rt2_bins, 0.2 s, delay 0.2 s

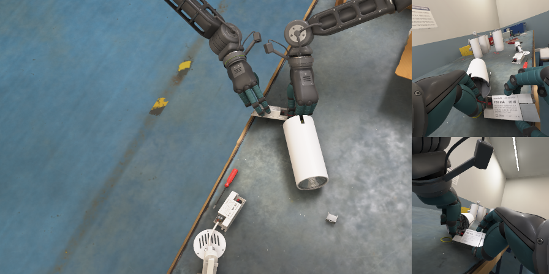R 469 200 35, 35 65 -67, 70 29 65, 34, tips 15 22 124, 24 71 126, 6 71 125, -10 43 56. L 462 279 22, 37 -7 -92, -69 -69 -23, 0, tips 14 -41 122, 16 -54 124, 7 -44 71, -10 -40 63. Base. Camera 1242 498 1352, -42 -27 -87, -42 90 -8

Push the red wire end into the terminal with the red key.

0 128 128 128 128 128 128 204 129 129 127 128 128 128 128 128 128 128 128 128 127 128 130 142 121 106 255 128 132 129 128 126 129 128 128 129 128 128 130 128 128 128
